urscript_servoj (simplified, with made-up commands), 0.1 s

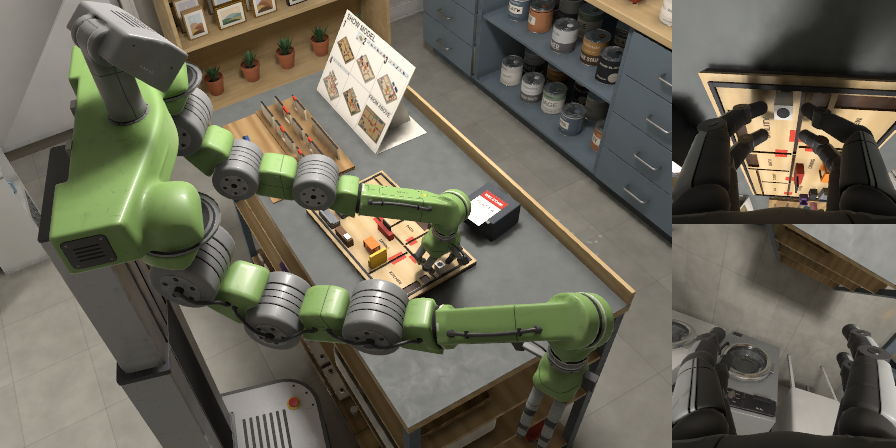R joints 26 52 34 24 125 142 58, 624 -466 298, 0 0 -100, 76 64 0, 126, tips 18 -74 147, 18 74 147, -18 74 147, -18 -74 147. L joints -18 34 31 16 21 -105 72, 604 85 52, -4 24 -97, -94 -33 -4, 37, tips 18 26 146, 18 -26 147, -18 -27 146, -18 27 147. Torso joints 795. Base. Camera 244 -926 1353, 8 68 -73, 97 -21 -10
right: servoj([0.4615, 0.9098, 0.5915, 0.4160, 2.1844, 2.4703, 1.0200])
right: rq_move(0)
right: set_thumb([0.018, -0.074, 0.147])
right: set_index([0.018, 0.074, 0.147])
right: set_middle([-0.018, 0.074, 0.147])
right: set_ring([-0.018, -0.074, 0.147])
left: servoj([-0.3109, 0.5893, 0.5417, 0.2780, 0.3647, -1.8364, 1.2570])
left: rq_move(181)
left: set_thumb([0.018, 0.026, 0.146])
left: set_index([0.018, -0.026, 0.147])
left: set_middle([-0.018, -0.027, 0.146])
left: set_ring([-0.018, 0.027, 0.147])
set_torso([0.795])
set_base([0.000, 0.000, 0.0000])

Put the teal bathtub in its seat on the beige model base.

right: servoj([0.4615, 0.9086, 0.5932, 0.4161, 2.1837, 2.4712, 1.0193])
left: servoj([-0.3095, 0.5585, 0.5988, 0.2802, 0.3831, -1.8743, 1.2680])
left: set_index([0.018, -0.027, 0.147])
left: set_middle([-0.018, -0.026, 0.146])
set_base([0.000, 0.000, -0.0002])
